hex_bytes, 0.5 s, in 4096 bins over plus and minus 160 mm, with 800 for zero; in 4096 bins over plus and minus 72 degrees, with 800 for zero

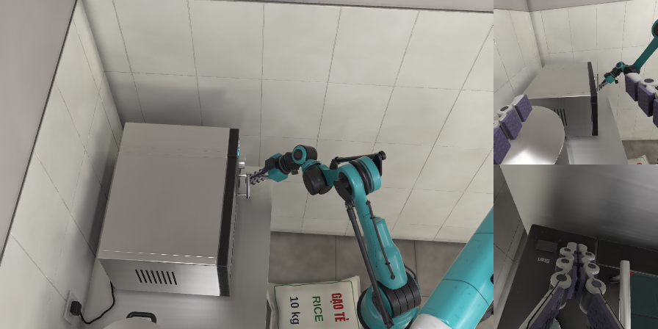R 8 1898 1056, -70 71 3, -4 0 -100, 0. L -146 1431 290, 1 7 100, 99 -12 0, 116. Camera 1968, 0 86 51, 100 0 0

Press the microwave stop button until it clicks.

80B80E8A57FA7F67F0FFF800800800800800800000
